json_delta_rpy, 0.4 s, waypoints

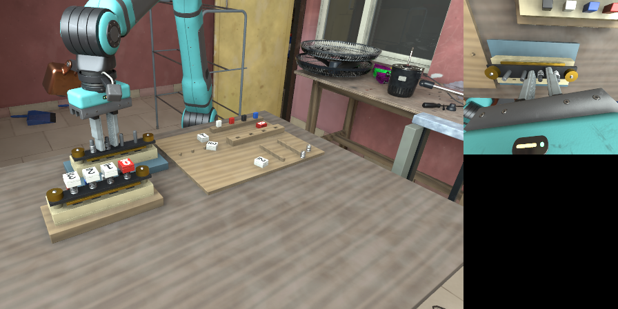R 411 -637 78, 0 0 -100, 1 -100 0, 22. Camera 1017 -971 402, -55 69 -47, 77 64 5

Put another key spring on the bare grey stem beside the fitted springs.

{"arm": {"position": {"x": 11.2, "y": 16.7, "z": 50.9}}}
